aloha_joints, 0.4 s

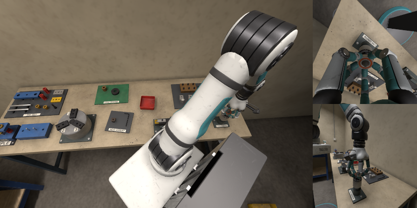R joints 97 26 115 0 39 -132, -1 -470 134, 0 -1 -100, 83 56 0, 34, tips 0 -23 144, 24 -7 144, 14 23 145, -16 21 144, -23 -7 144. Torso joints 768. Camera -10 136 843, 40 -40 -82, -70 -71 0
[1.701, 0.453, 2.010, 0.005, 0.674, -2.303, 0.22, 0.000, -0.023, 0.144, 0.024, -0.007, 0.144, 0.014, 0.023, 0.145, -0.016, 0.021, 0.144, -0.023, -0.007, 0.144, 0.768]

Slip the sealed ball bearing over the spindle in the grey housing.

[1.700, 0.502, 2.011, 0.005, 0.631, -2.302, 0.13, 0.000, 0.012, 0.117, -0.021, 0.007, 0.102, -0.013, -0.017, 0.102, 0.013, -0.018, 0.102, 0.021, 0.007, 0.101, 0.767]
